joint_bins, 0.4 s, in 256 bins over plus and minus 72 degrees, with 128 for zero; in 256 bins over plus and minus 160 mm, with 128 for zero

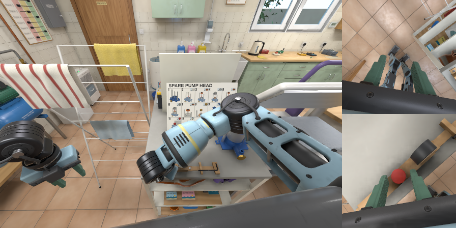R joints 96 6 -114 112 -118 94 150, 358 -44 43, 39 -31 -87, -62 -78 0, 42. L joints 82 70 -76 133 -96 92 -90, 319 297 141, 1 -1 -100, 48 -88 1, 48. Torso joints 512. Base. Head -8 40. Camera 104 -13 567, 76 -11 -64, -15 -99 0

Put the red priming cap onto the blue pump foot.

128 128 128 128 128 128 128 4 128 128 128 128 128 128 128 112 128 128 128 128 128 128
